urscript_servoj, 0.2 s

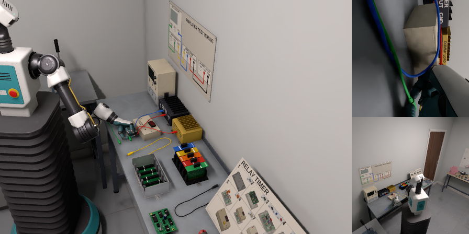R joints -37 30 108 -26 -98 66, 93 -508 0, -60 -34 -72, 43 -90 6, 1, tips 16 36 105, 18 60 107, 7 43 71, -10 40 64, -21 39 58. Torso joints 451. Base. Camera -1359 -787 1207, 81 2 -58, 4 -100 3
servoj([-0.6381, 0.5166, 1.8781, -0.4457, -1.7103, 1.1554])
rq_move(253)
set_thumb([0.016, 0.036, 0.105])
set_index([0.018, 0.060, 0.107])
set_middle([0.007, 0.043, 0.071])
set_ring([-0.010, 0.040, 0.064])
set_little([-0.021, 0.039, 0.058])
set_torso([0.451])
set_base([0.000, 0.000, 0.0000])

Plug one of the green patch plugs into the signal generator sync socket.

servoj([-0.6405, 0.5169, 1.8792, -0.4375, -1.7117, 1.1518])
rq_move(255)
set_thumb([0.018, 0.041, 0.103])
set_index([0.019, 0.052, 0.104])
set_middle([0.007, 0.043, 0.069])
set_ring([-0.010, 0.040, 0.061])
set_little([-0.020, 0.040, 0.055])
set_base([0.000, 0.000, 0.0001])
